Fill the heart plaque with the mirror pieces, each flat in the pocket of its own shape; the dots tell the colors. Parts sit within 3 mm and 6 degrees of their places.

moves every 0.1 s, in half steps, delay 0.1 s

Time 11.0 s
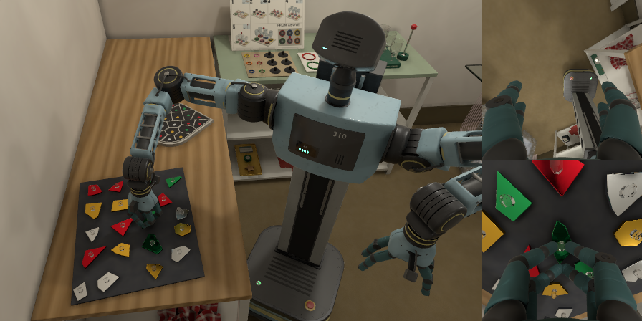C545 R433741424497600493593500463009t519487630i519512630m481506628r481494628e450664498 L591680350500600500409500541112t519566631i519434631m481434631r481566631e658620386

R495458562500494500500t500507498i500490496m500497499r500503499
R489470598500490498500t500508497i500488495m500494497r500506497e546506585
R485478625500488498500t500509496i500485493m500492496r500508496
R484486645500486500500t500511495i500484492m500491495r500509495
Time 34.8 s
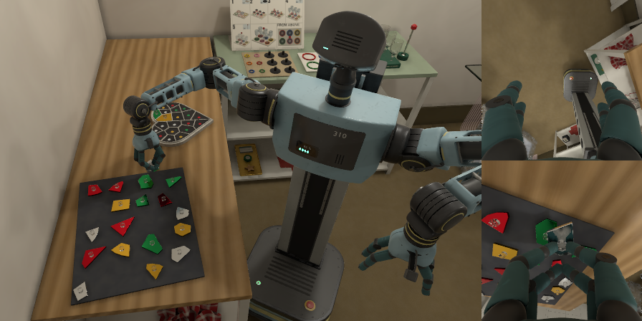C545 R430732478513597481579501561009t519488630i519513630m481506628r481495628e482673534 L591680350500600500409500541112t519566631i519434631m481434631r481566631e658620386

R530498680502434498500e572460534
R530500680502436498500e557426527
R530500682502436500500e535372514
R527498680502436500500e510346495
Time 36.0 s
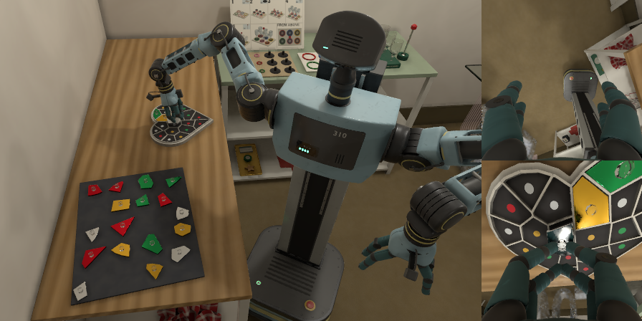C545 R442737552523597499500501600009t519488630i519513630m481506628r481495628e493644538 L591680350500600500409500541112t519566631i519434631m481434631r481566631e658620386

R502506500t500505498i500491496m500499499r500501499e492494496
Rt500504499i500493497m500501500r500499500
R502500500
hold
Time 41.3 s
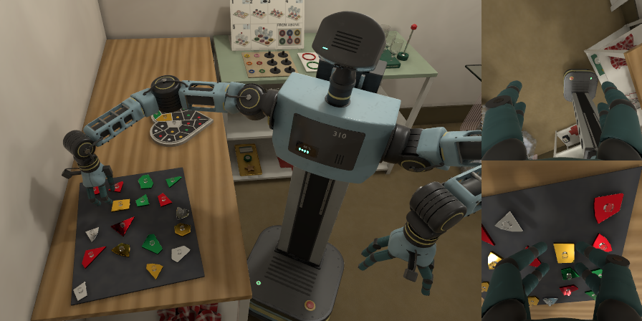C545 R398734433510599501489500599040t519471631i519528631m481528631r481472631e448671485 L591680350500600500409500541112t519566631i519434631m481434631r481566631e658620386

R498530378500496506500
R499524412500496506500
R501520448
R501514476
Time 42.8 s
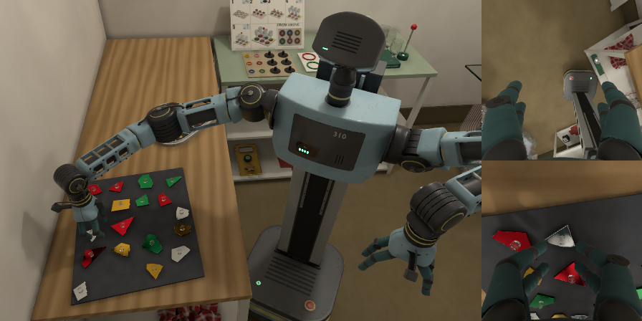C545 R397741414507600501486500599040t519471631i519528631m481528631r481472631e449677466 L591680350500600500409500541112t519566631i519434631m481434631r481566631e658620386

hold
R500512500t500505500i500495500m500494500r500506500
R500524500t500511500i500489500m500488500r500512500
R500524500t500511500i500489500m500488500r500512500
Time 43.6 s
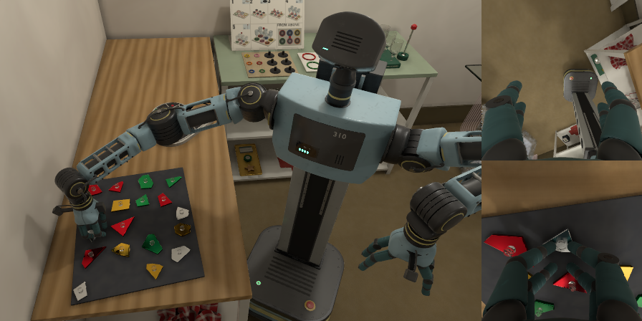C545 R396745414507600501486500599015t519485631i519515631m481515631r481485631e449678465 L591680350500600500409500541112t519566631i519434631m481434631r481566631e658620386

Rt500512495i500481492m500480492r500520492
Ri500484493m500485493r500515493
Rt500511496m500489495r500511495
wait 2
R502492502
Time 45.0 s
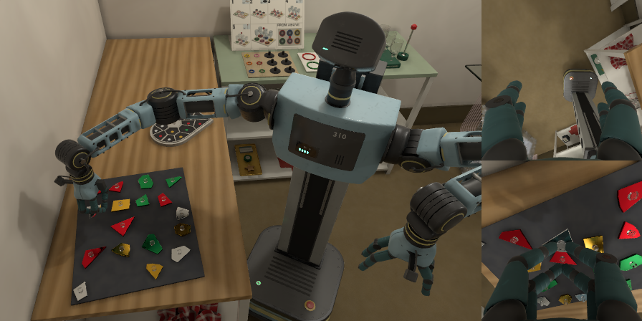C545 R399725425506600499515500599009t519487630i519512629m481506628r481494628e447671480 L591680350500600500409500541112t519566631i519434631m481434631r481566631e658620386

R530436646500606496500
R530448650500608496500
R530458652500610496500
R526472654500610498500e577418598
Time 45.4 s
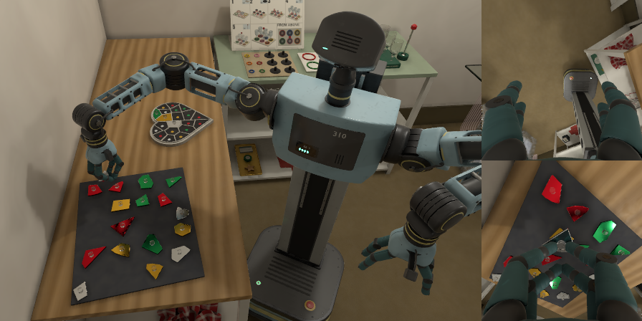C545 R404714453504600495575501566009t519487630i519512629m481506628r481494628e456651509 L591680350500600500409500541112t519566631i519434631m481434631r481566631e658620386

R524486657500610498500
R523504661498610498500
R521516663498610498500
R521528665500610498500
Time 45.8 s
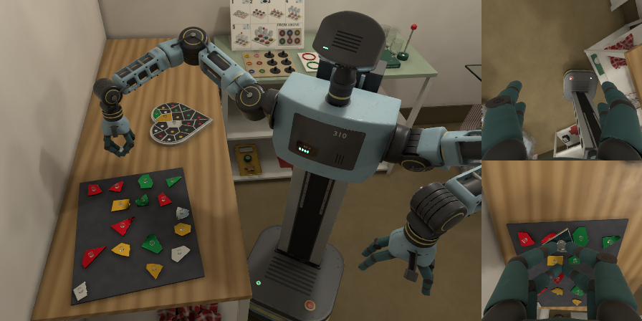C545 R407714477500600493599501514009t519487630i519512629m481506628r481494628e467642521 L591680350500600500409500541112t519566631i519434631m481434631r481566631e658619386

R521538667500610498500e564476539
R523546669502610498500e556486533
R523554671502608500500e547496529
R525562670502606500500e533502522
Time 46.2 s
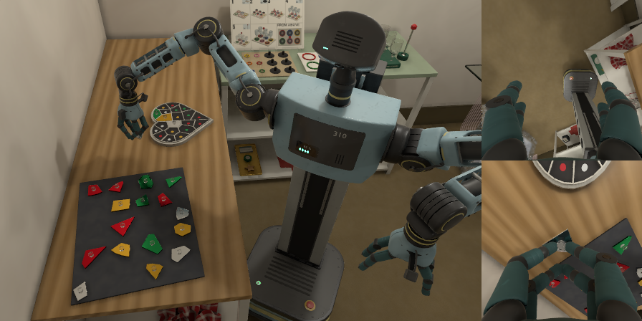C545 R411721506497600493587499450009t519487630i519512629m481506628r481494628e479636528 L591680350500600500409500541112t519566631i519434631m481434631r481566631e658620386

R523568663502600500500e519516519
R523568639502584500500
R518562611502566500500
R514548571502544500500
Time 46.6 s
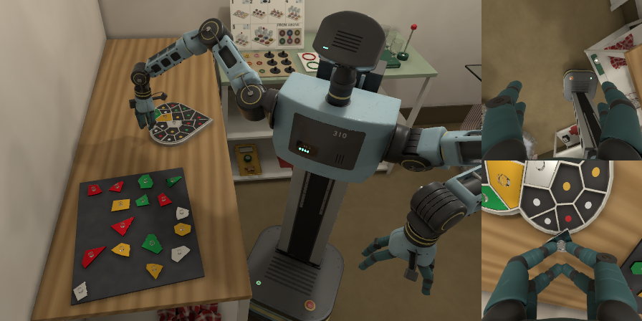C545 R414733532494600496546499411009t519487630i519512629m481506628r481494628e484639532 L591680350500600500409500541112t519566631i519434631m481434631r481566631e658620386

R508532538502524500500
R503518516502510500500
R502510506
hold
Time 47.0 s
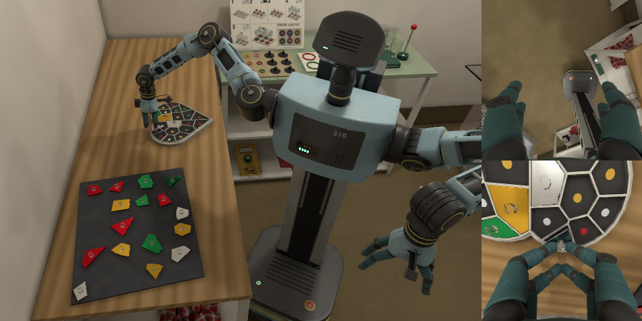C545 R415739540494600497531499405009t519487630i519512629m481506628r481494628e483642533 L591680350500600500409500541112t519566631i519434631m481434631r481566631e658620386

R502502500
hold
hold
hold
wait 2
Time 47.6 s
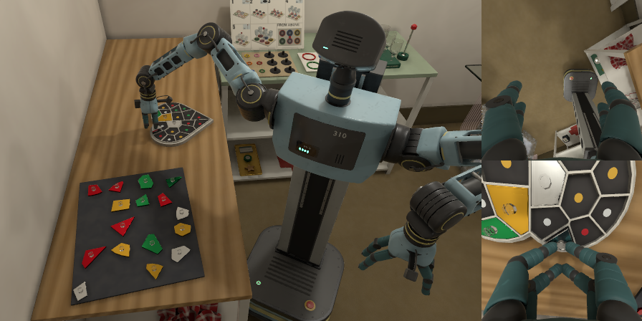C545 R415739540493600498531500405009t519487630i519512629m481506628r481494628e483642533 L591680350500600500409500541112t519566631i519434631m481434631r481566631e658619386

R502498498
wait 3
R500504500
R500510500500502500500
R502514500
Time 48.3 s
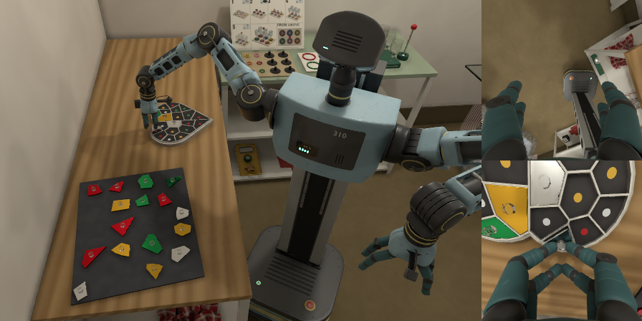C545 R415740539493600498531500405009t519487630i519512629m481506628r481494628e482643533 L591680350500600500409500541112t519566631i519434631m481434631r481566631e658619386

R502512500
R502510500
R502510500
hold
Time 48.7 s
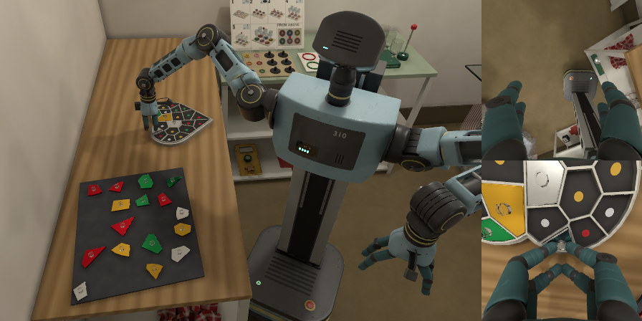C545 R415742539494600498531500405009t519487630i519512629m481506628r481494628e481644533 L591680350500600500409500541112t519566631i519434631m481434631r481566631e658619386

hold
hold
R502498500t500505498i500492497m500495498r500505498
R502496500t500501500i500501500m500499500r500499500
R502492500t500498500i500502500m500502500r500498500
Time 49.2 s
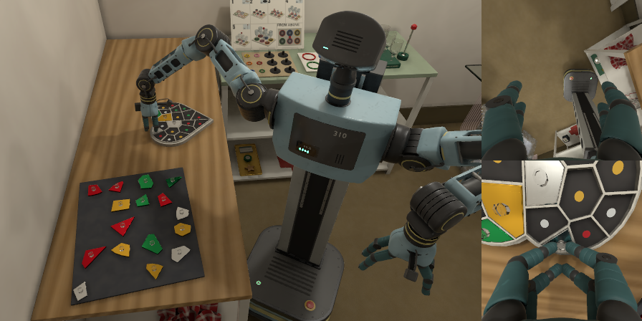C545 R415742539494600498531500405010t519487630i519513630m481506628r481494628e481644532 L591680350500600500409500541112t519566631i519434631m481434631r481566631e658619386

R502488500t500496500i500504500m500504500r500496500
R502482500t500488500i500510500m500514501r500487501
R500474500t500486501i500514501m500518502r500483502
R486468497t500490501i500511501m500516502r500484502
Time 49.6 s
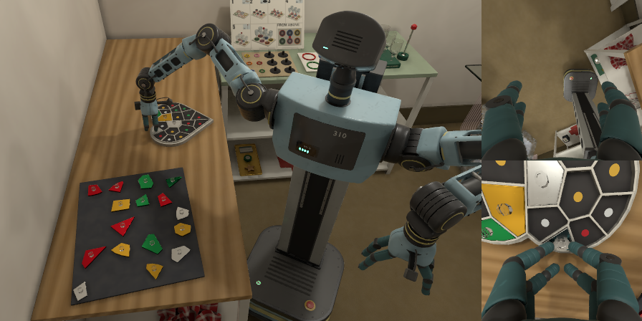C545 R415740539494600498531500405024t519479630i519520630m481514629r481486629e482643533 L591680350500600500409500541112t519566631i519434631m481434631r481566631e658619386

R470466490500496500500m500511502
R445468471500490502500m500506501r500494501
R427474444500484502500e455518476
R415482407498476504500e444524467
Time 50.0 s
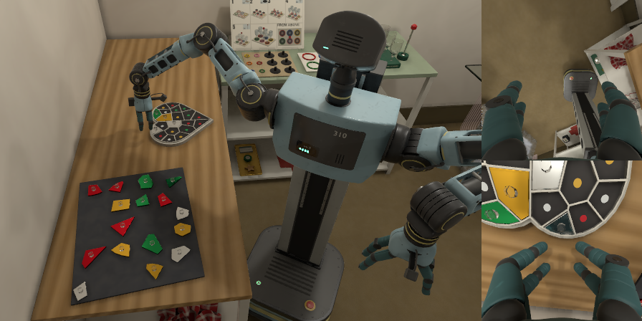C545 R407734535493600497535500406040t519472631i519528631m481527631r481473631e478643530 L591680350500600500409500541112t519566631i519434631m481434631r481566631e658620386

R414488375498470504500e438524459
R424490352498464506500r500499500e440520455
R438492339498462506500e444520453
R457494333498460506500e452520455
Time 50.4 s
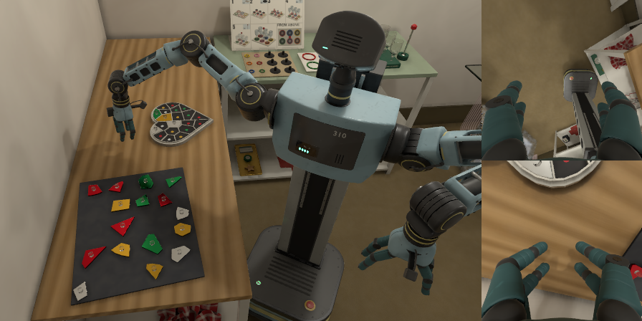C545 R394733515492600495551500414040t519472631i519528631m481528631r481472631e469646524 L590680350500600500409500541112t519566631i519434631m481434631r481566631e658619386

R469494330496460506500
R481496329496460506500
R491496327494460506500
R499498326494460506500
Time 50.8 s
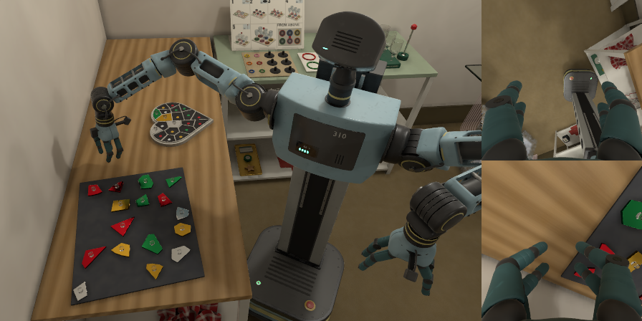C545 R388732481491599491572500431040t519472631i519528631m481528631r481472631e459651514 L591680350500600500409500541112t519566631i519434631m481434631r481566631e658620386

R505496326494460504500
R511498326494460504500
R515498327494460504500
R517498325494460504500
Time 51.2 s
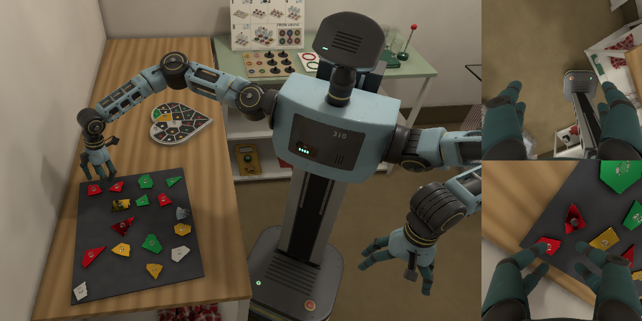C545 R389732455492599487585500447040t519472631i519528631m481528631r481472631e454656507 L591680350500600500409500541112t519566631i519434631m481434631r481566631e658620386

R521496325494460504500
R523496325494460504500e474556394
R525498327494460504500e480546381
R525512331494460504500e489546365
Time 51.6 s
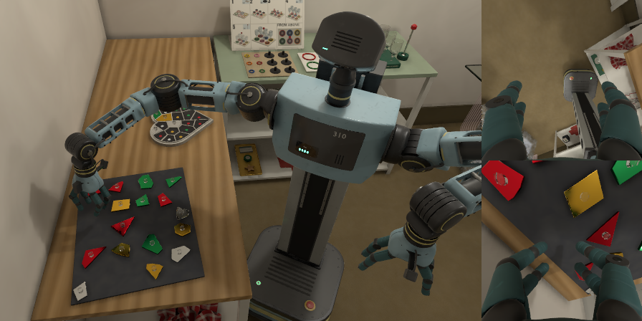C545 R392732420495598482596499472040t519472631i519528631m481528631r481472631e447668486 L591680350500600500409500541112t519566631i519434631m481434631r481566631e658620386

R525526339494462502500e504542358
R521532363496468502500
R518528393496476504500
R512522431496484504500
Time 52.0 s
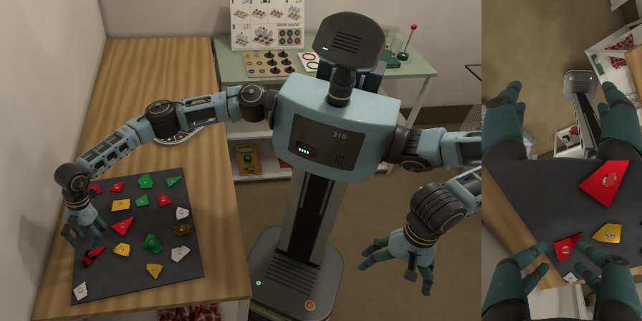C545 R396737395500598479600499493040t519472631i519528631m481528631r481472631e449674462 L591680349500600500409500541112t519566631i519434631m481434631r481566631e658620386

R508518464
R503512486
R502508496
R500504500
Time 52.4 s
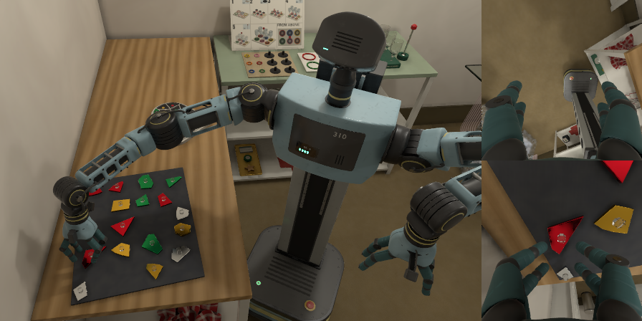C545 R396740390499597477600500496040t519472631i519528631m481528631r481472631e450676457 L591680350500600500409500541112t519566631i519434631m481434631r481566631e658620386

R502502502
hold
hold
hold
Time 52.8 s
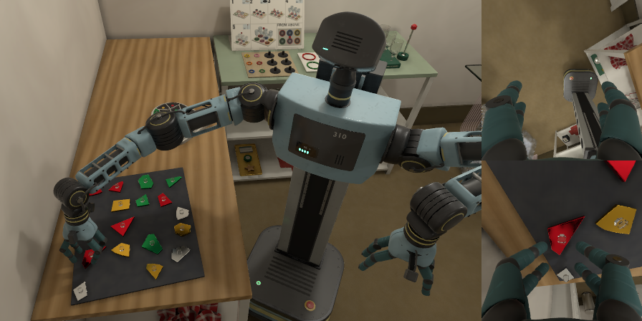C545 R396740390499597477600500496040t519472631i519528631m481528631r481472631e450676457 L591680350500600500409500541112t519566631i519434631m481434631r481566631e658620386

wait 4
R504512504t500512500i500488500m500488500r500512500
R504524504
R502524504t500512500i500488500m500488500r500512500
R502514502t500503500i500494500m500494500r500506500
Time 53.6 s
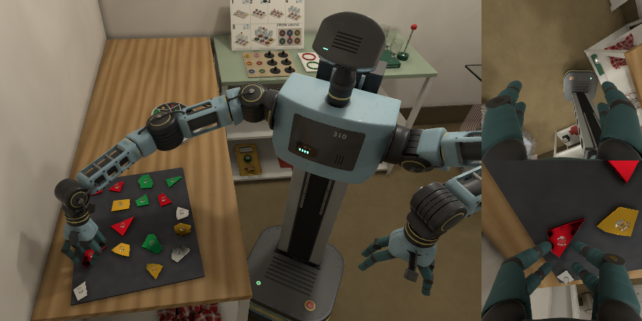C545 R396743390499597477600500496021t519482631i519519631m481519631r481481631e451677456 L591680350500600500409500541112t519566631i519434631m481434631r481566631e658620386

Rt500504499i500494498m500493498r500506498
Rt500509497i500487495m500487495r500513495
R502502502t500514495i500481492m500481492r500519492
Rt500510496i500485494m500488495r500512495
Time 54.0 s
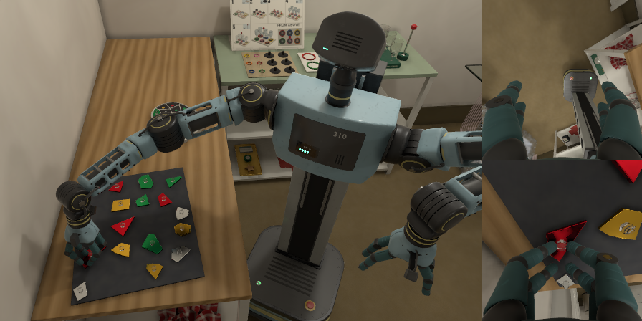C545 R397744390499597477600500496011t519487630i519514630m481511630r481488629e451677456 L591680350500600500409500541112t519566631i519434631m481434631r481566631e658620386

Rt500507497i500488495m500495498r500505498
Rt500508497i500486494m500494497r500506497
Rt500510496i500484493m500492496r500508496
Ri500483492m500491495r500509495
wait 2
R502494502
R502484502
R504450506500498500500t500508497i500486494m500494497r500506497
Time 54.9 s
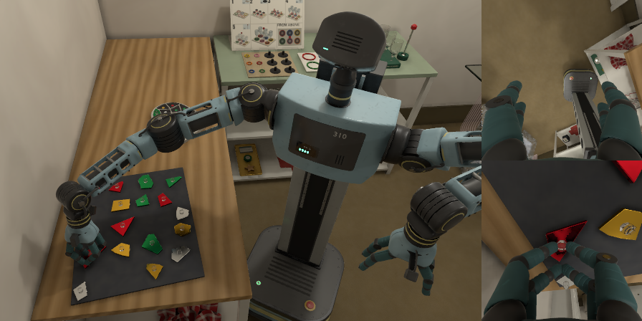C545 R397744390499597477600500496009t519488630i519513630m481505627r481494627e451677456 L591680350500600500409500541112t519566631i519434631m481434631r481566631e658620386

R507418514t500504499i500492497m500499500r500501500
R516396535500496500500t500503499i500494498m500501501r500499501
R527392562500494500500t500505498i500492497m500499500r500501500
R541400596500490498500t500507497i500490496m500496498r500504498
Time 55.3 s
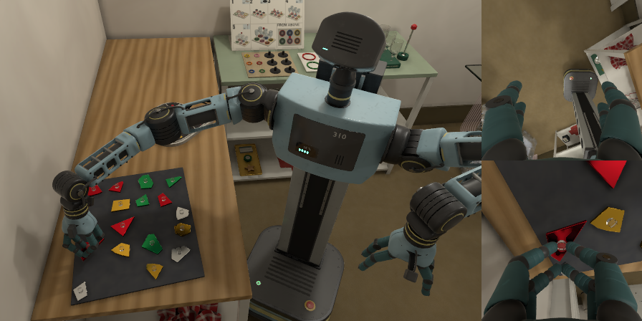C545 R397733392499597477600500497010t519487630i519513630m481507628r481493628e448673463 L591680350500600500409500541112t519566631i519434631m481434631r481566631e658620386

R552410623500486498500t500508497i500488495m500494497r500506497
R558424643500482498500t500509496i500486494m500493496r500507496
R564440654500480498500t500510496i500484493m500491496r500509496
R568460658502480496500i500483492m500491495r500509495
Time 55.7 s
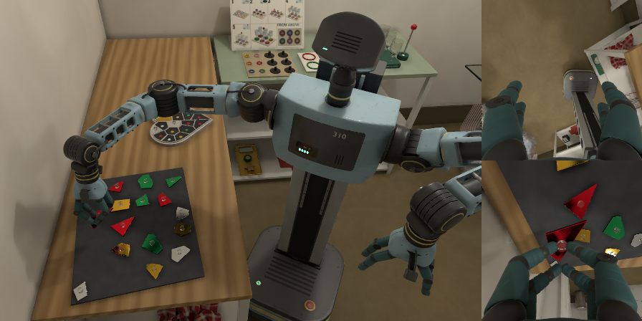C545 R405717411499597477600502504009t519488630i519513630m481506628r481493628e447665488 L591680350500600500409500541112t519566631i519434631m481434631r481566631e658620386

R568480658502480496500t500511495i500482492m500490495r500510495
R568504658502482496500e579442626
R566524658500482496500
R566542658500482496500
